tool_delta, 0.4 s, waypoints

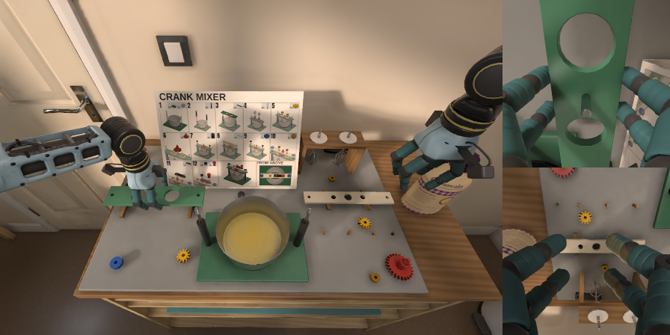R 328 378 291, -1 100 0, -100 -1 -1, 33, tips 18 -25 131, 19 25 131, -19 25 131, -19 -24 131. L -267 557 364, -1 100 1, 1 -1 100, 54, tips 19 35 131, 19 -35 131, -19 -35 131, -19 35 131. Base. Head 0 50. Camera 1501, 0 77 64, 100 0 0

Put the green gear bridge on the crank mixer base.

R500500500500500500501t500499500i500500500m500500500r500500500 L423476354501500500485t500481496i500532491m500530492r500469491 B500500500
